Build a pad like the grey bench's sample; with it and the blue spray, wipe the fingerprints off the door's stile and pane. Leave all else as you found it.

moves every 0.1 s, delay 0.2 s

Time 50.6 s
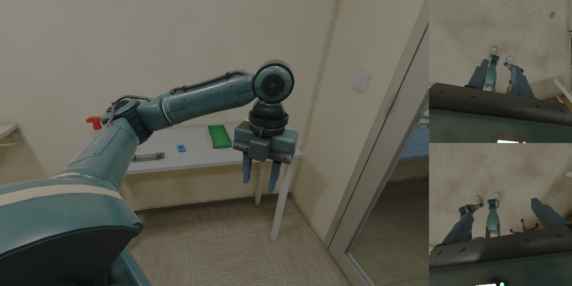C529 R608582240500600500570500429110e617550167 L524573336500600500587500452045e455544350 E546530

B519522554
B521525562
B523528568
B525530573
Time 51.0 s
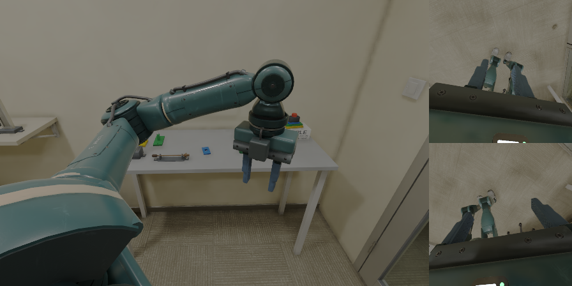C529 R608582240500600500570500429110e616550164 L524573336500600500588500452045e457544349 E546530

B526531576
B525531577
B525532577
B525531575
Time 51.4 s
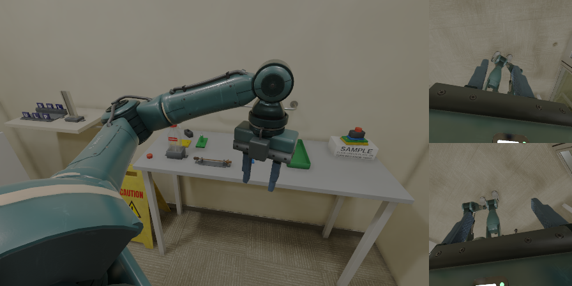C530 R608582240500600500570500429110e616550163 L524573336500600500588500452045e457544348 E546530

B524529572
B523527567
B521525561
B518521553
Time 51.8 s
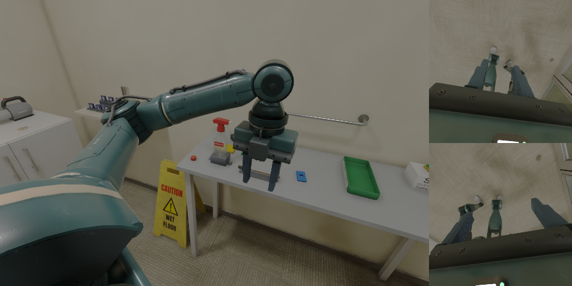C530 R608582240500600500570500429110e616550163 L524573336500600500588500452045e457544348 E546530

B515517543
B511513533
B508509522
B504505511
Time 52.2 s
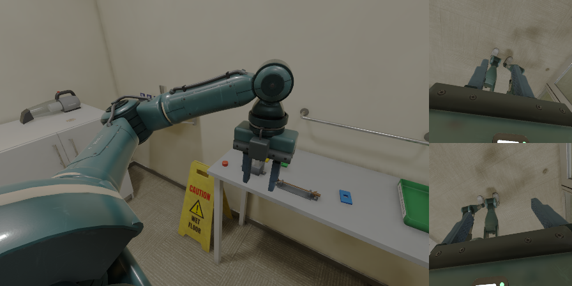C530 R608582240500600500570500429110e617550166 L524573336500600500588499452045e455544349 E546530

B503502503
B508503500
B516506500
B524509500
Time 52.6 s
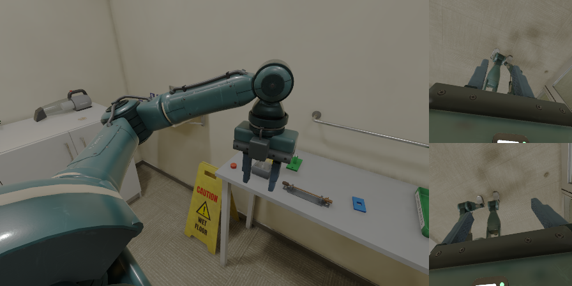C530 R608582240500600500570500429110e618550169 L524573336500600500588500452045e454544350 E546530

B531512500
B538516500
B545518500
B550520500
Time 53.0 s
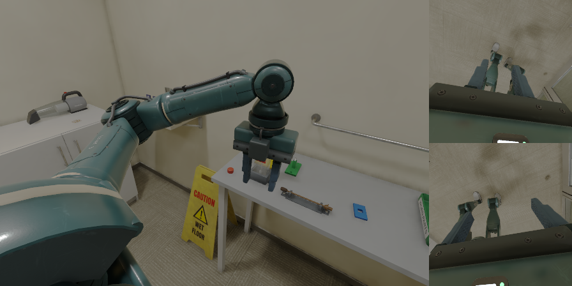C530 R608582240500600500570500429110e617550167 L524573336500600500588500452045e453544348 E546530

B555522500
B558523500
B561524500
B563525500
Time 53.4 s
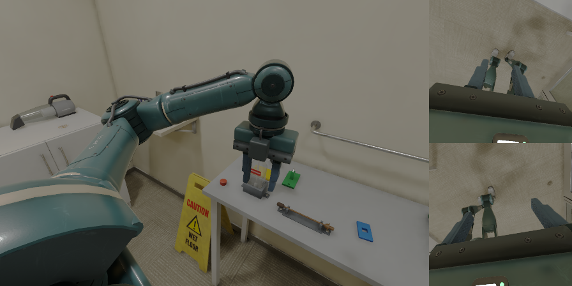C530 R608582240500600500570500429110e616550165 L524573336500600500588500452045e452544347 E546530

B564526500
B565526500
B563525500
B561524500
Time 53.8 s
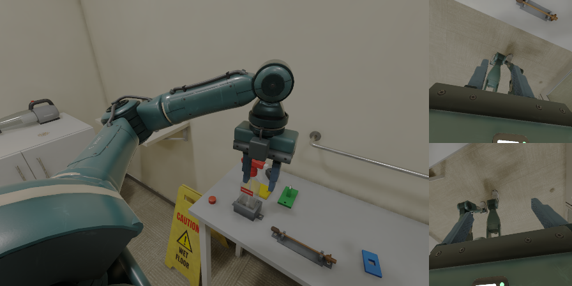C530 R608582240500600500570500429110e616550165 L524573336500600500588500452045e452544346 E546530

B558523500
B555522500
B550520500
B544518500
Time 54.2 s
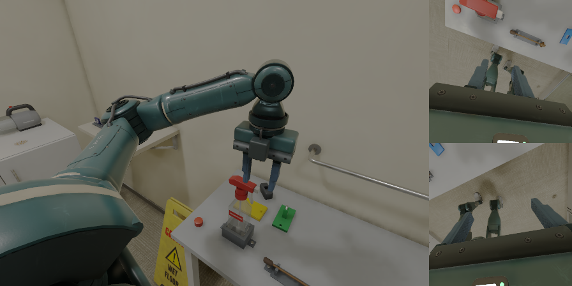C530 R608582240500600500570500429110e616550166 L524573336500600500588500452045e452544347 E546530

B538515500
B531513500
B524510500
B517507500
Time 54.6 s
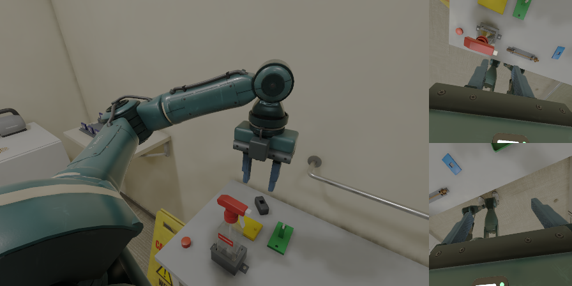C530 R608582240500600500570500429110e617550167 L524573336500600500588500452045e453544348 E546530

B509503500
hold
hold
hold
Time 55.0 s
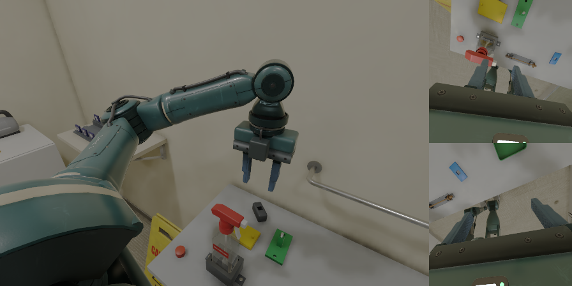C530 R608582240500600500570500429110e617550168 L524574336500600500588500452045e453544349 E546530

hold
hold
hold
hold
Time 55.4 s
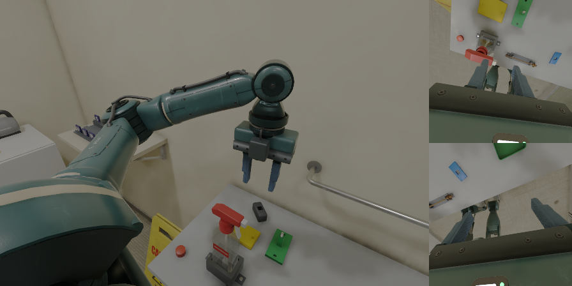C530 R608582240500600500570500429110e617550168 L524573336500600500588500452045e454544350 E546530

E492502
E469505
E436510
E403515
E381518
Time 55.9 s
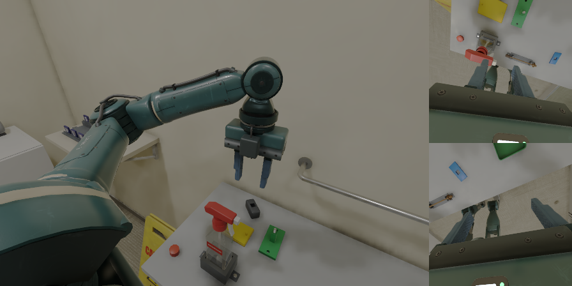C530 R607582247500600500575500434110e621550177 L516573337500600500591500458045e445544346 E542530

E375519
E387517
E415513
E450507
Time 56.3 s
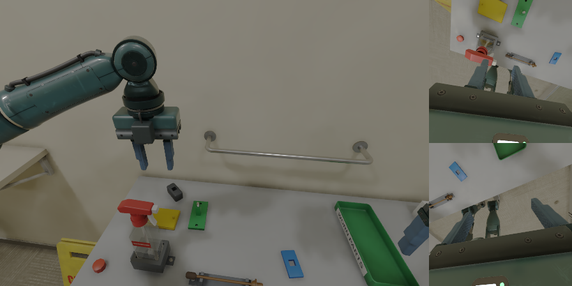C535 R585580296500600500597500478110e631548242 L462572333500600500600500506045e396542307 E513535

hold
hold
hold
hold
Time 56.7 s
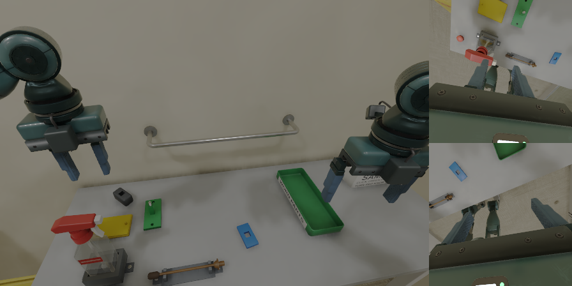C537 R567580314500600500600500501110e625548272 L439571322500600500596500529045e381542281 E500537

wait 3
Re500499500 Le498489497
Le496481494
Le497480494
Le498480494
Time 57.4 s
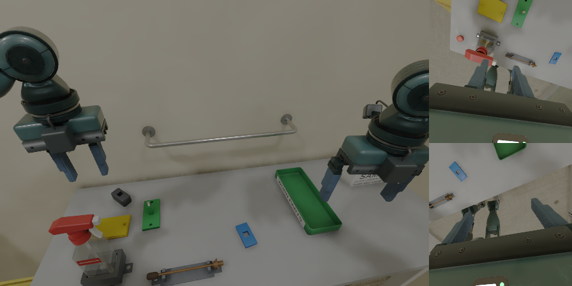C537 R567580315500600500600500501110e625548272 L439571321500600500596500529045e380540280 E500537

L501500500e499479494
Le499480494
Le500480494
Le501479494
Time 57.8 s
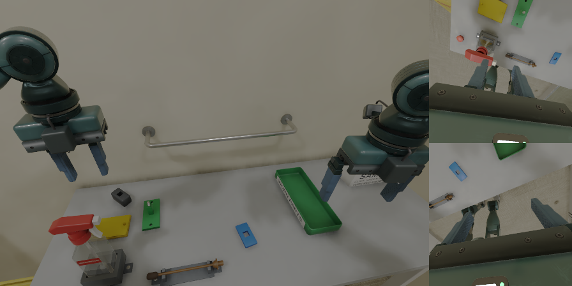C537 R567580315500600500600500501110e625547272 L439571321500600500596500529045e379531277 E500537

Le502479494
Le502482495
hold
hold
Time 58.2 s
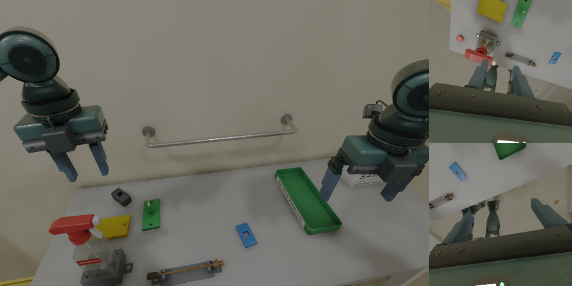C537 R567580315500600500600500501110e625547272 L439571321500600500596500529045e380522275 E500537

hold
hold
L503520512500500500497
L506540523500501500500e510509518
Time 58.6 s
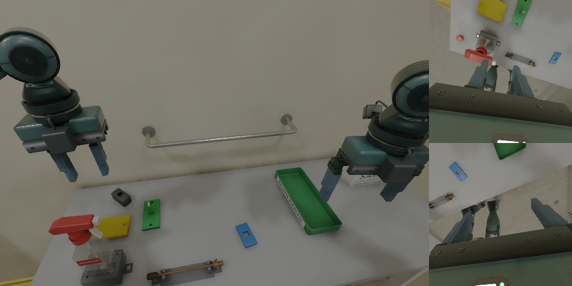C537 R567580315500600500600500501110e625548272 L439571321500600500596500529045e380520274 E500537

L507549528500502500500e513511522
L507547528500502500500e513515522
L507547527501502500500e515518523
L507548527501502500500e518517523
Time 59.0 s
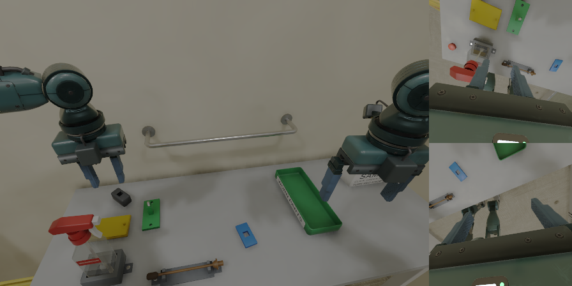C537 R567580315500600500600500501110e625548272 L441587331500600499596500527042e383523281 E500537

L507547527501502500500
L507547527501502500500
L506547527500502500500
L506546525500502500500
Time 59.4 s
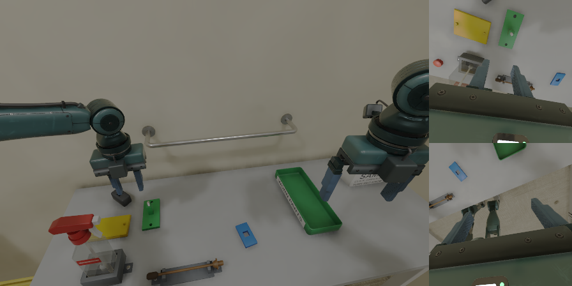C537 R567580315500600500600500501110e624547272 L444608343500600500597500524042e391531291 E500537

L505544517e519521514
L503539509
L501524503
hold
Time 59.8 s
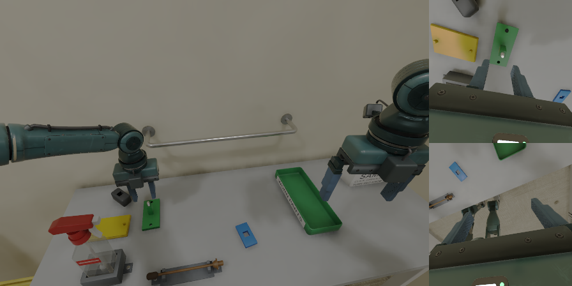C537 R566580315500600500600500501110e624547272 L447627351500600499598501522042e401541299 E500537

hold
hold
hold
hold
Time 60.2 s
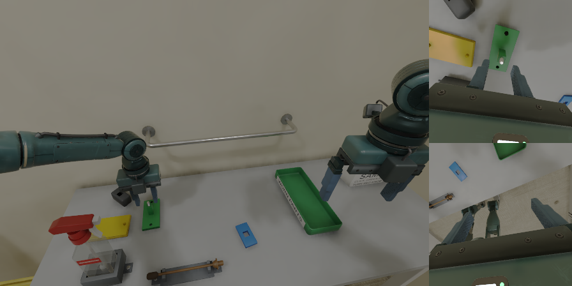C537 R566580315500600500600500501110e624547272 L447631352500600500598500522042e402545300 E500537

L499509503501501500500
L499519505
L499523504500501500500
L500521502
L500521500
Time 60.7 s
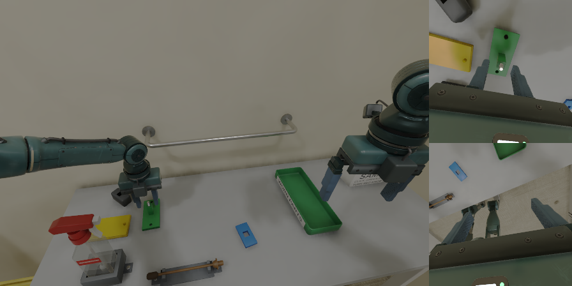C537 R567580315500600500600500501110e625547272 L447637353500600500598500521042e403547301 E500537

L500520500
L500511500
hold
L500500500
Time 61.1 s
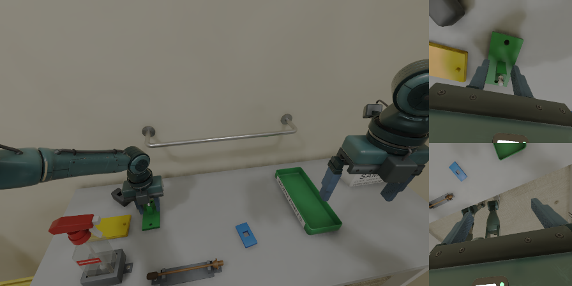C537 R567580315500600500600500501110e625547272 L447645354500600500598500520042e406553302 E500537

L500500500500500500460
L500500500500500500460
L500500500500500500460
hold
hold
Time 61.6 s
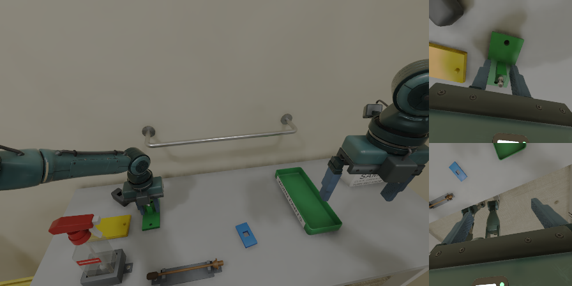C537 R567580315500600500600500501110e625547272 L447645354500600500598500520032e406553302 E500537

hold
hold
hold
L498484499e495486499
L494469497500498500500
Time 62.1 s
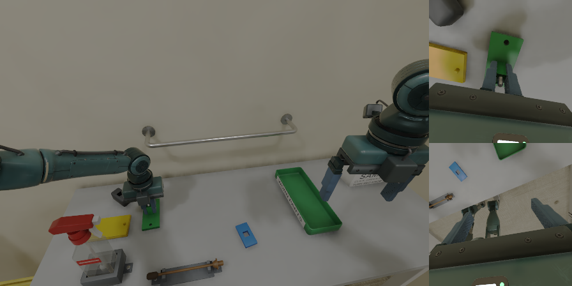C537 R567580315500600500600500501110e624547272 L447645354500600500598500520015e406553302 E500537

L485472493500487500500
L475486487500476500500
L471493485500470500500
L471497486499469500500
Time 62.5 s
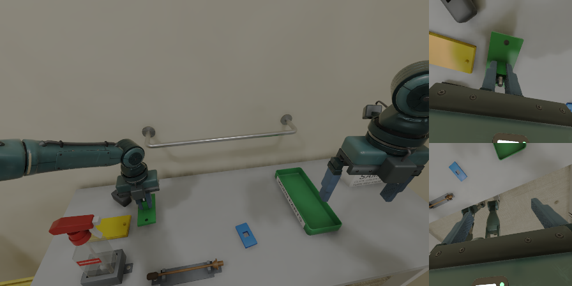C537 R566580315500600500600500501110e624548272 L443637352500600501596500528016e401547300 E500537

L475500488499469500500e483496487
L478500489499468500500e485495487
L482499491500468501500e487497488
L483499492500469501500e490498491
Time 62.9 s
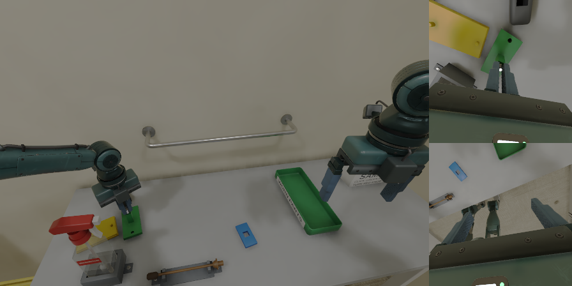C537 R567579315500600500600500501110e625547272 L431634346500600500573500568006e391544292 E500537

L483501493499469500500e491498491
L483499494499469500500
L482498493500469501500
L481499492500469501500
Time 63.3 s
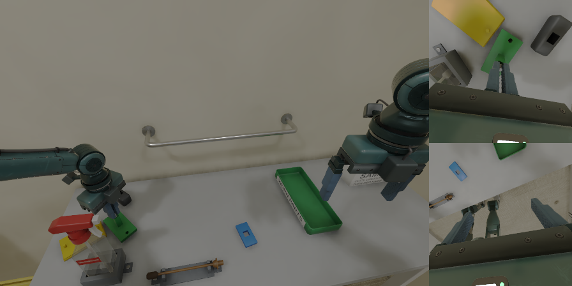C537 R567579315500600500600500501110e624547272 L423634342500600500533500594006e386543287 E500537

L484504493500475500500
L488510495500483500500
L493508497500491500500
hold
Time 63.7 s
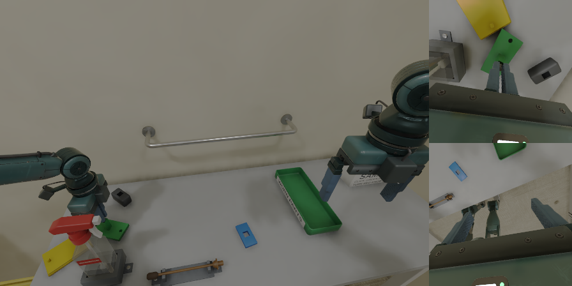C537 R567580315500600500600500501110e625548272 L416635339500600500490500599006e382543282 E500537

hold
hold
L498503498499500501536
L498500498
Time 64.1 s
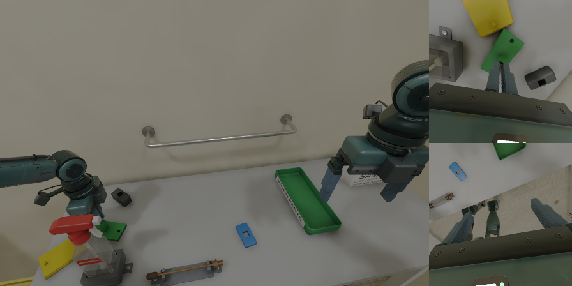C537 R566580315500600500600500501110e624548272 L414635339501600501482499598006e381544282 E500537

hold
L500499501500502500500
L500503501500508497500
L500507501500515494500
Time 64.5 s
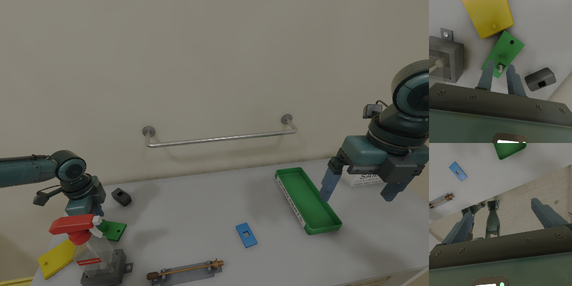C537 R567580315500600500600500501110e625547272 L414635338500600500482500598029e381544281 E500537

L499508501500518493500
L500509502500518493500e501505501
L500511501499515494500
L501513501500510496500
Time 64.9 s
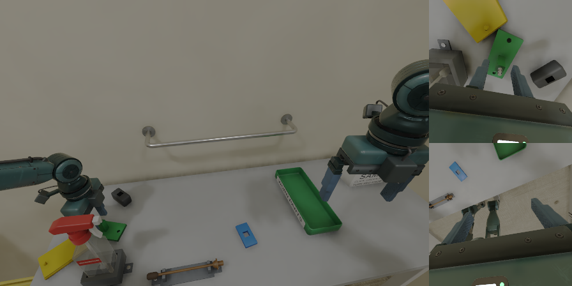C537 R567580315500600500600500501110e625547272 L414638339508600499504501600042e380546280 E500537

L501518500500505498500
L502519499
L502512500
L501504500
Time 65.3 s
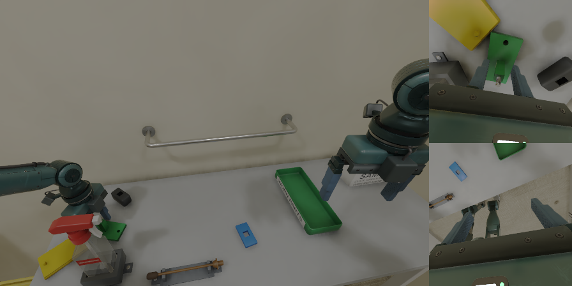C537 R567579315500600500600500501110e625547272 L414645339513599497517501599042e382549282 E500537

hold
L500500500500500500460
L500500500500500500460
L500500500500500500460
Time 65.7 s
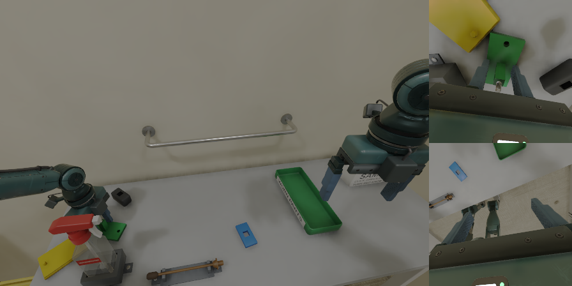C537 R567579315500600500600500501110e625547272 L415647339513599497517501599042e383551283 E500537

hold
hold
hold
hold
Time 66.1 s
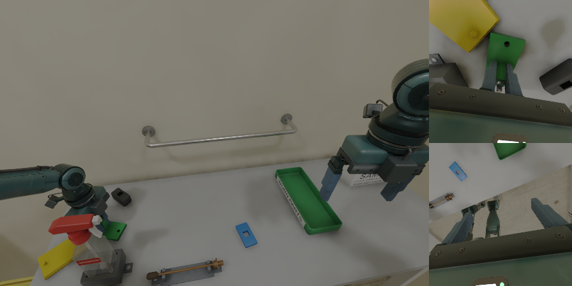C537 R567579315500600500600500501110e624547272 L415647339513599497517501599016e383551283 E500537

hold
L497486498
L494472496500498500500
L489473491500489500500
L484482485500479500500e483487476
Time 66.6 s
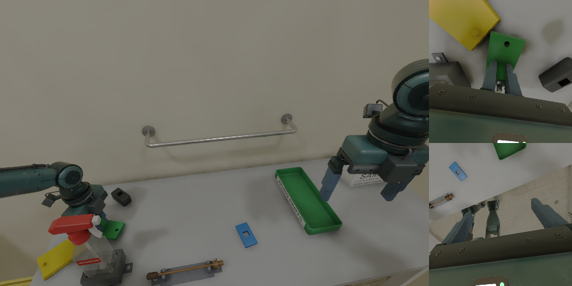C537 R567579315500600500600500501110e625547272 L414643338513599497516500599015e382550281 E500537

L480489481500473500500e483490474
L477493479500471500500
L476496476499470500500
L476495477500470500500
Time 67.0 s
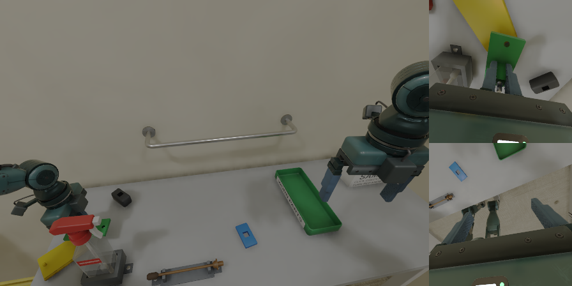C537 R567580315500600500600500501110e625547272 L406636332513599502484500599015e375544272 E500537

L476495477500471500500
L477497478500472500500
L481503482500477500500
L486509487500484500500
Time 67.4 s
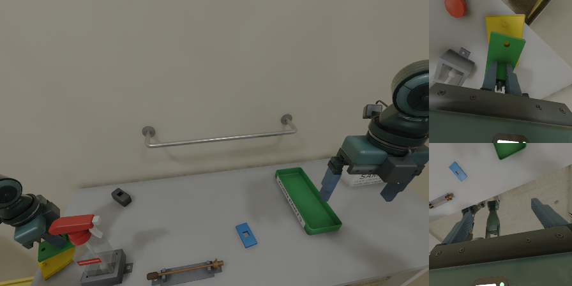C537 R567580315500600500600500501110e625548272 L396634321511599508442500582015e368544256 E500537

L493508493499492500500
hold
hold
hold
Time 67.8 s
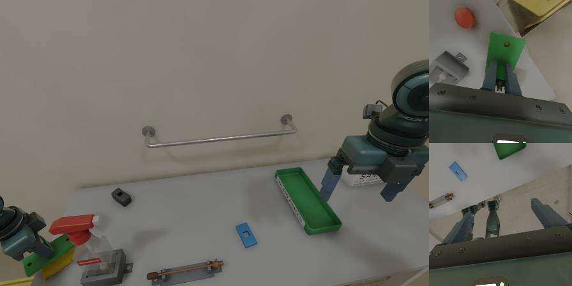C537 R567580315500600500600500501110e625548272 L391636317510599510427500568015e366544248 E500537

L502503506501501501500
L505507511
L505510510
L503509506
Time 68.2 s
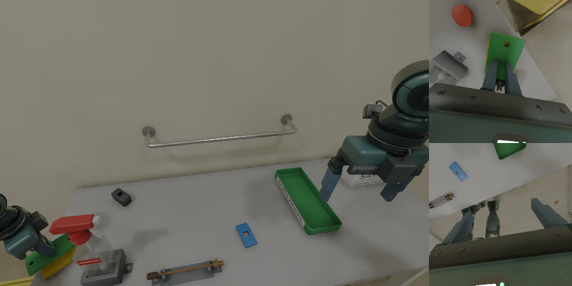C537 R567580315500600500600500501110e625548272 L391637319509599510428499569015e366544250 E500537

L501505503501500500500
hold
L500500500
hold
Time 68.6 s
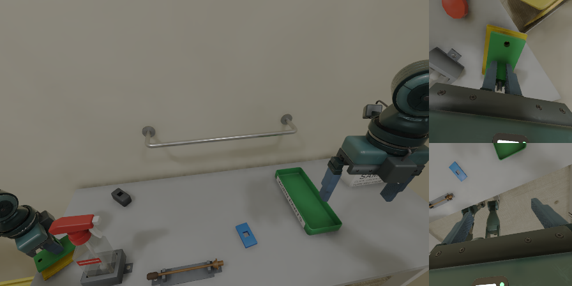C537 R567580315500600500600500501110e625548272 L393640321509599511428499569015e368545254 E500537

hold
L500501499
L500503499499500500500
L500505500
L500507500
L500508500
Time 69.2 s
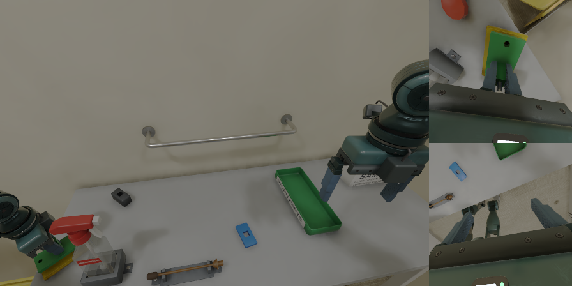C537 R567580315500600500600500501110e625548272 L393641321509599510428499569015e368545255 E500537

L500508500
L500510500
L500513499
L499518498
